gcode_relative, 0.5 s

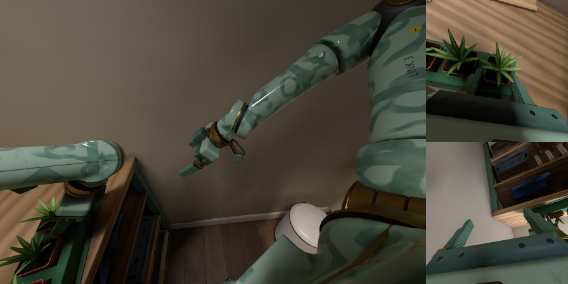R 464 -150 96, 46 52 -72, -76 65 -1, 110. L 492 178 66, 18 68 -71, 97 -24 1, 64. Base. Camera 173 -47 431, 62 -41 -67, -56 -83 0

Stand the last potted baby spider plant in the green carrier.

T2 G91 G1 X-12.1 Y-47.3 Z48.5
